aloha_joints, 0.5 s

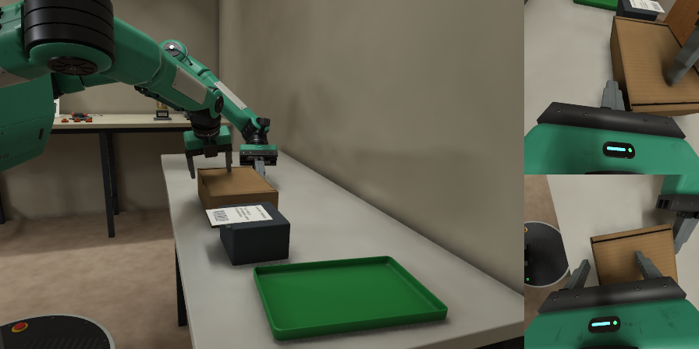R joints 105 25 -113 98 -70 47 -38, 593 8 905, 5 43 -90, 97 18 14, 86. L joints 104 16 -146 66 -150 -49 65, 732 40 871, 2 -85 -52, -100 -3 0, 0. Torso joints 559. Base. Camera 634 -912 1156, 10 96 -27, 99 -10 3
[1.817, 0.273, -2.555, 1.150, -2.620, -0.857, 1.142, 0.00, 1.831, 0.437, -1.975, 1.714, -1.228, 0.823, -0.661, 0.78, 0.559, 0.000, 0.000, 0.000]

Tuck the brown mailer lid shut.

[1.817, 0.273, -2.556, 1.148, -2.620, -0.859, 1.143, 0.00, 1.818, 0.436, -1.975, 1.707, -1.222, 0.825, -0.669, 0.78, 0.559, 0.000, 0.000, 0.000]
